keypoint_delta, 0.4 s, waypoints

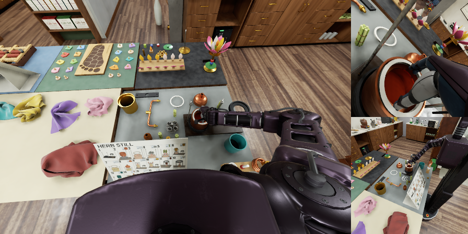R 165 645 350, 5 100 2, -7 -1 100, 71, tips 13 5 107, 20 88 105, 5 87 105, -8 34 56, -18 32 50. Base. Camera 775, 0 88 48, 100 0 0

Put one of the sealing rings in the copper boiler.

R494504503508497485507502505t502457479i500519489m499532486r500500500l500500500 B500500500
